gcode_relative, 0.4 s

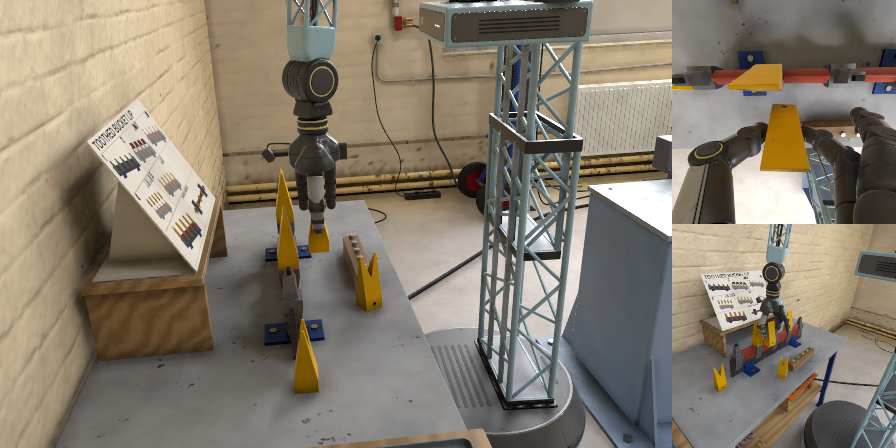R 454 362 217, 0 0 -100, 1 -100 0, 35, tips 0 -30 175, 30 94 176, 0 28 177, -30 94 176. Camera 425 1503 660, -1 -93 -37, -100 2 -4

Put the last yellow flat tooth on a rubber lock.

G91 G1 X45.9 Y-66.5 Z41.1 A0.3 B0.0 C2.9 S20.5
